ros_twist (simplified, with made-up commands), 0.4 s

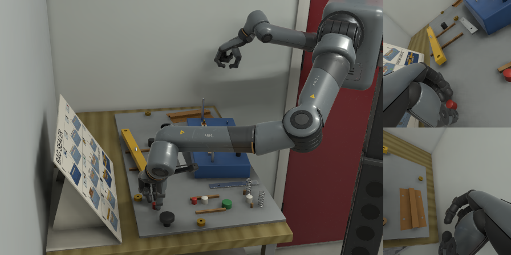R 499 -252 208, 0 0 -100, 100 0 0, 4, tips 17 32 108, 25 61 109, 6 44 75, -13 40 66. L 484 483 36, -1 0 -100, -68 73 1, 25, tips 17 -26 124, 25 -68 124, 6 -67 124, -13 -40 67. Base. Camera 8 1547 840, 30 -85 -44, -94 -35 3

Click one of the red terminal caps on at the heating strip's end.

right_twist: {linear: {x: 0.000, y: 0.000, z: 0.000}, angular: {x: 0.00, y: 0.00, z: 0.00}}
right_gripper: {position: 0.004}
right_thumb: {thumb_x: 0.000, thumb_y: 0.000, thumb_z: 0.000}
right_index: {index_x: 0.000, index_y: 0.000, index_z: 0.000}
right_middle: {middle_x: 0.000, middle_y: 0.000, middle_z: 0.000}
right_ring: {ring_x: 0.000, ring_y: 0.000, ring_z: 0.000}
left_twist: {linear: {x: 0.001, y: 0.001, z: -0.019}, angular: {x: 0.00, y: 0.00, z: 0.00}}
left_gripper: {position: 0.025}
left_thumb: {thumb_x: 0.000, thumb_y: 0.000, thumb_z: 0.000}
left_index: {index_x: 0.000, index_y: 0.000, index_z: 0.000}
left_middle: {middle_x: 0.000, middle_y: 0.000, middle_z: 0.000}
left_ring: {ring_x: 0.000, ring_y: 0.000, ring_z: 0.000}
cmd_vel: {linear: {x: 0.000, y: 0.000}, angular: {z: 0.000}}
